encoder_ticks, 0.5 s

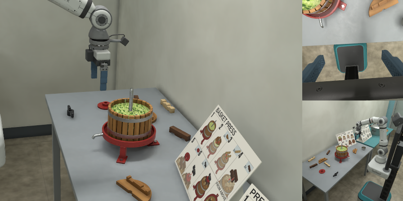R joints 8 8 110 0 62 -8, 495 -63 1128, 0 0 -100, 0 -100 0, 110. Torso joints 530. Base. Camera 136 -1328 1629, 38 84 -39, 92 -38 8
2143,2141,3295,2048,2756,1953,110,530,0,0,2048

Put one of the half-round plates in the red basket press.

2144,2141,3296,2048,2755,1952,110,530,28,-5,2170
